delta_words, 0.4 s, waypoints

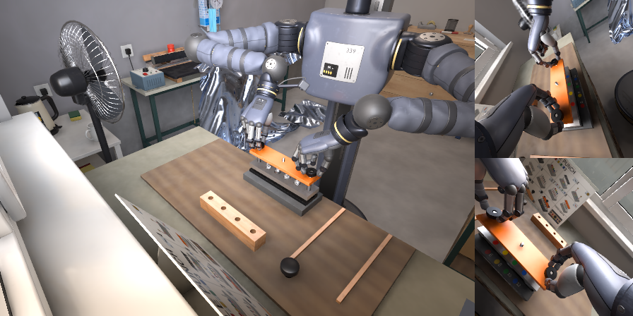R 64 457 743, 1 100 0, -54 0 -84, 23, tips 15 28 124, 24 65 125, 6 66 125, -10 42 58, -22 41 53. L 191 457 605, 0 100 0, 88 -1 -47, 24, tips 16 -26 125, 23 -65 126, 6 -65 126, -10 -42 60, -21 -40 54. Base. Camera 596, -1 57 82, 100 1 0

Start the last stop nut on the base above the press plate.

R left 1 down 2 cw 50 close 15t501506498i499496499m500497499r500501499l500500499 L down 1 cw 46 close 15t499498499i500500500m500502499r500500502l500500502 B500500500
